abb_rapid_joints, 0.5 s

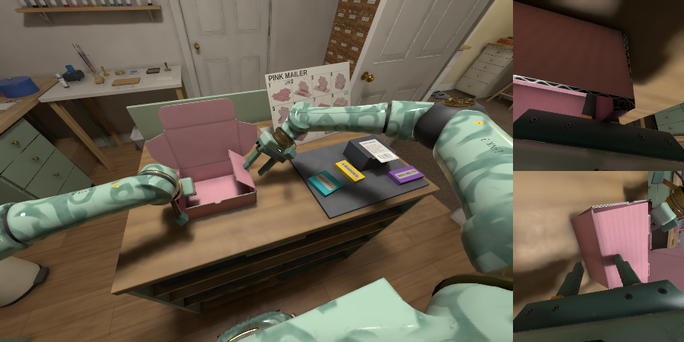R joints 95 46 -104 89 144 -58 40, 525 -139 941, 0 67 -74, 2 74 67, 57. L joints 81 31 -94 106 68 -89 107, 542 105 882, 52 -2 -85, 3 100 0, 9. Torso joints 314. Base. Head -18 47. Camera 150 -24 1349, 65 -21 -73, -31 -95 0
T_ROB_R: MoveAbsJ [95.2,46.4,-103.7,89.3,143.7,-58.5,40.2], vmax, fine, tool0;
T_ROB_R: g_MoveTo 57.2;
T_ROB_L: MoveAbsJ [81.2,31.0,-94.0,105.6,67.5,-89.4,107.4], vmax, fine, tool0;
T_ROB_L: g_MoveTo 8.9;
Set_torso [313.6];
Set_base [0.0,0.0,0.0];
Set_head [-18.1,47.0];

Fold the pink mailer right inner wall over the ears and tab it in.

T_ROB_R: MoveAbsJ [107.1,35.6,-116.1,95.2,121.9,-54.0,64.3], vmax, fine, tool0;
T_ROB_R: g_MoveTo 54.2;
T_ROB_L: MoveAbsJ [80.0,30.3,-94.8,104.9,64.7,-89.1,108.6], vmax, fine, tool0;
T_ROB_L: g_MoveTo 0.0;
Set_base [-0.1,-0.1,0.0];
